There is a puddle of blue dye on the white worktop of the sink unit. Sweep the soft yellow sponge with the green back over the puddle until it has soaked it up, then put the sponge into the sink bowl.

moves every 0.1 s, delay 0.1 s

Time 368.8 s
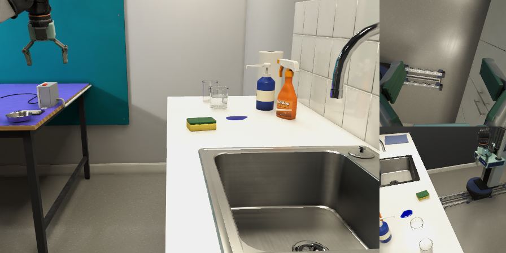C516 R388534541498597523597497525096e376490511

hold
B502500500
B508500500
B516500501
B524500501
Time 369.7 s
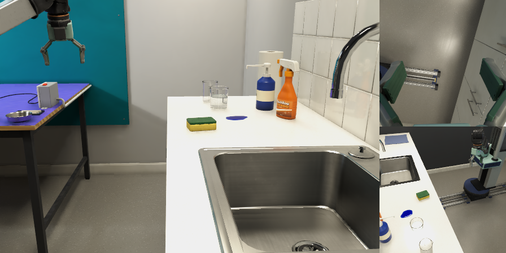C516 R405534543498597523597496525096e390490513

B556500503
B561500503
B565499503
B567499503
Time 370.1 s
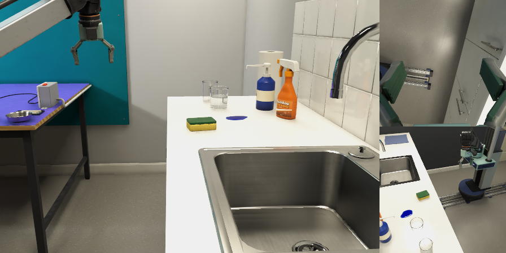C516 R429534545497597523596496526096e413490515

B568500503
B569499503
B570498503
B569499503
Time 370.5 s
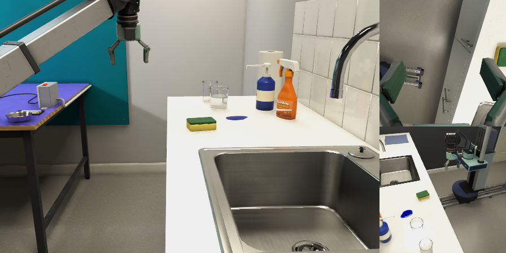C516 R454534548497597523596497527096e442490517

B567499503
B564498503
B560498503
B556499503
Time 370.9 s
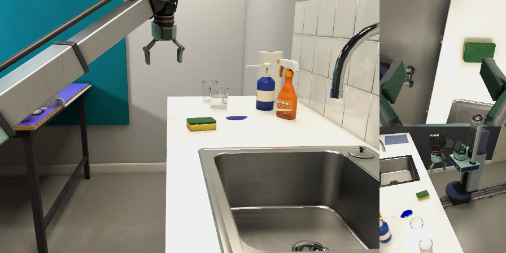C516 R485534550497597523596497528096e470490520

B551499503
B545498502
B538499502
B531499501
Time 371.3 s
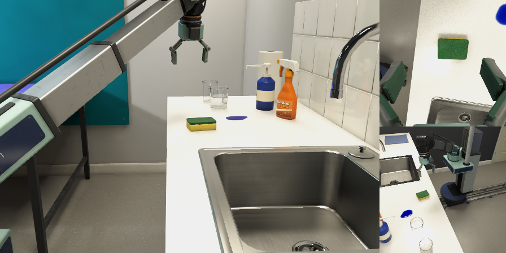C516 R506534552497597523596497529096e492490522

B523499501
B516500501
B508499501
hold
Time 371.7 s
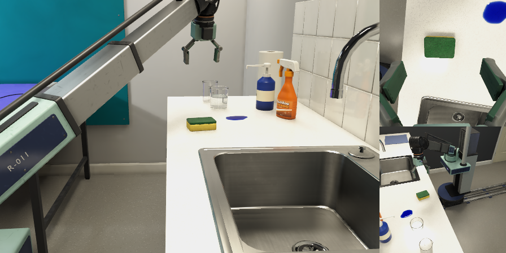C516 R514534554496597523596497529096e502490523

hold
hold
hold
hold
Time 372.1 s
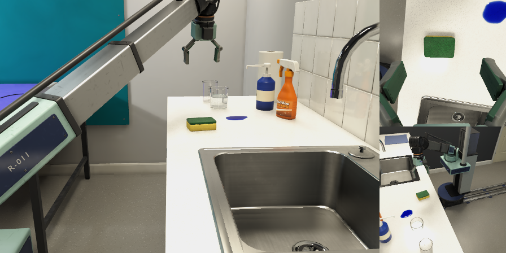C516 R514534553497597523596497529096e503490523

R500501500500499499500
R497505498498494496500
R495511497495488493500
R493515496494483491500
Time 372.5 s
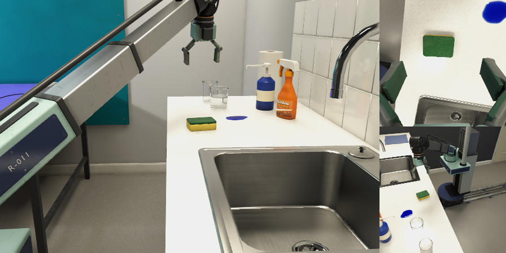C516 R514535553498598521594494533096e502490523

R493516495493481490500
R492516494493481489500
R492516495493481489500
R492517496493481489500
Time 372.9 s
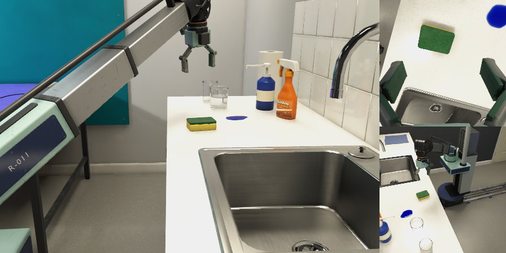C516 R511540551506599514584487553096e496494525

R493517495493481489500
R493517495493481489500
R492516495493481489500
R492516495493481489500
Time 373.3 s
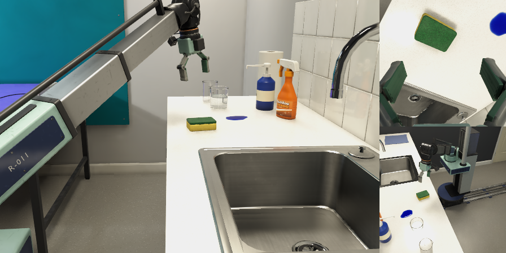C516 R509545550515598509570483570096e488500526

R492515496493481489500
R492516496493481489500
R493516496493481489500
R493516495493481489500
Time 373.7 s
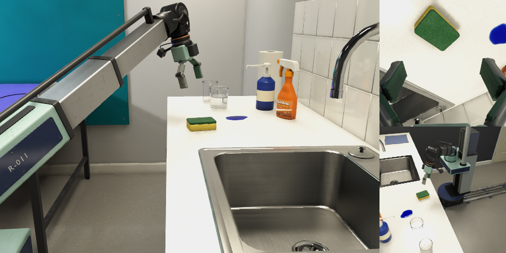C516 R506551548528596505547482587096e480506526

R492516496493481489500
R492516496493481489500
R493516496493481489500
R492516496493481490500
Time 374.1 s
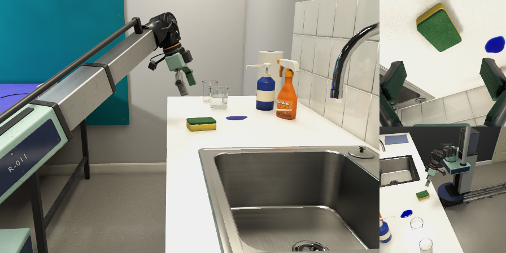C516 R503557547539592505523485596096e471513524

R492516496493481490500
R492516496493481489500
R492516495494481489500
R492515496494481489500
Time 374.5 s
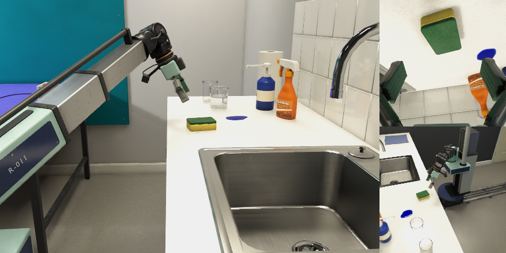C516 R501563545549587507499492600096e464521521

R493515496494482490500
R495511498495487493500
hold
hold
